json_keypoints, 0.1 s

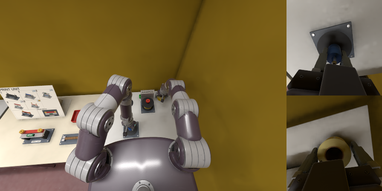R 610 -235 27, 26 -2 -96, -8 -100 0, 94. L 306 75 61, 0 0 -100, -42 -91 0, 38. Base. Camera 17 -7 907, 58 -5 -82, -8 -100 0
{"right": {"points": [578.7, -232.3, 142.8, 614.6, -178.1, 27.0, 605.5, -291.8, 27.1]}, "left": {"points": [306.0, 74.9, 180.9, 294.4, 48.4, 60.9, 318.6, 100.8, 60.9]}, "base": [0.0, 0.0, 0.000]}

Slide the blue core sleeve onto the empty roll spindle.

{"right": {"points": [578.9, -231.9, 142.6, 613.9, -188.7, 26.8, 606.5, -280.4, 26.9]}, "left": {"points": [305.2, 75.4, 180.2, 288.3, 38.0, 60.3, 322.7, 112.2, 60.2]}, "base": [-0.1, 0.0, 0.000]}
